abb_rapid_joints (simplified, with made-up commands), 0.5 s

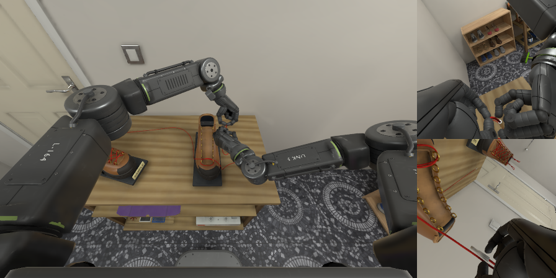R joints 82 40 -121 123 -34 -63 31, 529 -65 286, 98 -16 -13, 17 99 2, 7, tips 14 25 90, 15 53 92, 5 36 62, -8 33 56, -18 33 50. L joints 88 8 -90 61 114 -71 -28, 532 -65 309, -28 13 -95, -13 98 17, 0, tips 15 -32 91, 16 -43 92, 6 -38 54, -8 -36 48, -18 -35 44. Torso joints 847. Base. Head 0 50. Camera 132 -1 713, 64 0 -77, 0 -100 0
T_ROB_R: MoveAbsJ [82.4,40.2,-120.9,123.1,-34.0,-63.5,31.1], v10, fine, tool0;
T_ROB_R: g_MoveTo 6.5;
T_ROB_R: Set_thumb [14.1,25.4,90.5];
T_ROB_R: Set_index [15.1,53.0,92.1];
T_ROB_R: Set_middle [4.9,36.1,62.1];
T_ROB_R: Set_ring [-8.3,33.5,55.8];
T_ROB_R: Set_little [-17.7,32.8,50.0];
T_ROB_L: MoveAbsJ [88.2,8.2,-89.9,61.2,114.0,-71.4,-27.5], v10, fine, tool0;
T_ROB_L: g_MoveTo 0.0;
T_ROB_L: Set_thumb [14.8,-32.1,91.0];
T_ROB_L: Set_index [15.9,-43.1,92.2];
T_ROB_L: Set_middle [5.7,-37.6,53.9];
T_ROB_L: Set_ring [-8.4,-35.6,47.8];
T_ROB_L: Set_little [-18.1,-34.5,43.6];
Set_torso [847.3];
Set_base [0.0,0.0,0.0];
Set_head [0.1,50.1];

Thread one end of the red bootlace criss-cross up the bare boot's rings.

T_ROB_R: g_MoveTo 0.0;
T_ROB_R: Set_thumb [14.2,31.0,90.5];
T_ROB_R: Set_index [16.2,41.8,91.4];
T_ROB_R: Set_middle [4.9,36.2,62.3];
T_ROB_R: Set_ring [-8.4,33.4,55.8];
T_ROB_R: Set_little [-17.1,32.6,49.3];
T_ROB_L: Set_thumb [14.8,-37.1,88.5];
T_ROB_L: Set_index [16.8,-37.4,88.8];
T_ROB_L: Set_middle [5.7,-37.6,53.8];
T_ROB_L: Set_ring [-8.8,-35.0,48.2];
T_ROB_L: Set_little [-17.8,-34.6,43.5];
Set_head [0.0,50.0];
